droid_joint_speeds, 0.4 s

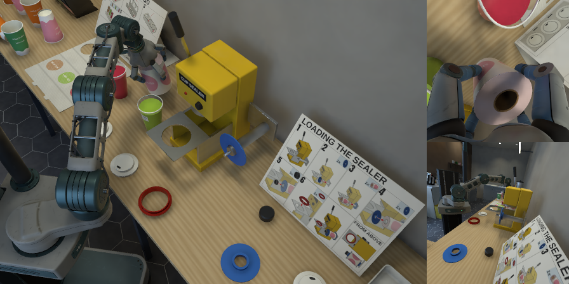R joints -25 -69 52 42 24 64 17, 247 670 155, 16 34 -93, 57 74 37, 94, tips 0 -56 157, 59 0 157, 0 57 157, -55 0 157. Torso joints 588. Base. Camera 624 -417 1150, -8 61 -79, 99 14 1

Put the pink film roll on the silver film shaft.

[-0.20, -0.05, -0.42, 0.50, 0.66, -0.30, -0.96, 0.50, 0.000, 0.000, 0.000, 0.000, 0.000, 0.000, -0.003, 0.000, 0.000, 0.000, 0.000, 0.000, 0.000, 0.000, 0.000, 0.000]
